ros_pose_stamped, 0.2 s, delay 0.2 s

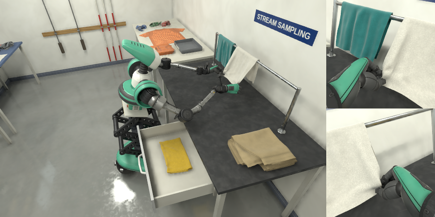R 821 -160 927, 70 56 -45, 70 -66 26, 0, tips 15 36 125, 21 50 126, 4 49 126, -13 47 121, -28 49 110. L 819 70 927, 70 -55 -45, -69 -67 -27, 0, tips 16 -38 125, 21 -54 126, 2 -51 126, -13 -47 122, -27 -49 110. Base. Camera -40 -1361 1830, 15 77 -62, 97 -25 -7
right_pose: {position: {x: 0.8206, y: -0.1601, z: 0.9267}, orientation: {x: -0.754, y: -0.399, z: -0.513, w: 0.097}}
right_gripper: {position: 0.0000}
right_thumb: {thumb_x: 0.0155, thumb_y: 0.0355, thumb_z: 0.1250}
right_index: {index_x: 0.0211, index_y: 0.0504, index_z: 0.1257}
right_middle: {middle_x: 0.0043, middle_y: 0.0488, middle_z: 0.1261}
right_ring: {ring_x: -0.0125, ring_y: 0.0470, ring_z: 0.1214}
right_little: {little_x: -0.0281, little_y: 0.0492, little_z: 0.1096}
left_pose: {position: {x: 0.8194, y: 0.0696, z: 0.9267}, orientation: {x: 0.754, y: -0.395, z: 0.516, w: 0.094}}
left_gripper: {position: 0.0000}
left_thumb: {thumb_x: 0.0162, thumb_y: -0.0379, thumb_z: 0.1247}
left_index: {index_x: 0.0210, index_y: -0.0535, index_z: 0.1264}
left_middle: {middle_x: 0.0018, middle_y: -0.0515, middle_z: 0.1259}
left_ring: {ring_x: -0.0125, ring_y: -0.0472, ring_z: 0.1218}
left_little: {little_x: -0.0272, little_y: -0.0490, little_z: 0.1095}
base: {forward: 0.0000, left: 0.0000, turn_left: 0.000}

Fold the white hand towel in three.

right_pose: {position: {x: 0.8179, y: -0.1633, z: 0.9306}, orientation: {x: -0.754, y: -0.398, z: -0.515, w: 0.094}}
right_thumb: {thumb_x: 0.0214, thumb_y: 0.0789, thumb_z: 0.1003}
right_index: {index_x: 0.0182, index_y: 0.0261, index_z: 0.1129}
right_middle: {middle_x: 0.0057, middle_y: 0.0360, middle_z: 0.1186}
right_ring: {ring_x: -0.0125, ring_y: 0.0469, ring_z: 0.1214}
right_little: {little_x: -0.0280, little_y: 0.0491, little_z: 0.1097}
left_pose: {position: {x: 0.8169, y: 0.0737, z: 0.9308}, orientation: {x: 0.755, y: -0.393, z: 0.517, w: 0.090}}
left_thumb: {thumb_x: 0.0215, thumb_y: -0.0794, thumb_z: 0.1003}
left_index: {index_x: 0.0190, index_y: -0.0280, index_z: 0.1132}
left_middle: {middle_x: 0.0049, middle_y: -0.0391, middle_z: 0.1191}
left_little: {little_x: -0.0271, little_y: -0.0499, little_z: 0.1095}
base: {forward: -0.0966, left: 0.0000, turn_left: 0.000}
